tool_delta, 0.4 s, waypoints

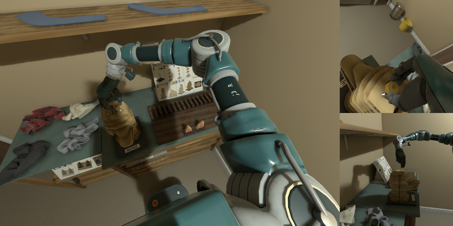R -257 408 347, 1 100 0, -75 1 -66, 20, tips 15 28 124, 23 63 125, 6 63 125, -10 43 56, -22 42 51. Base. Head -20 53. Camera 718, 0 80 59, 100 0 0

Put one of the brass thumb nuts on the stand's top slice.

R497495509500500500485t502512497i499493498m500496498r500500500l501500500 B500500500 E500500
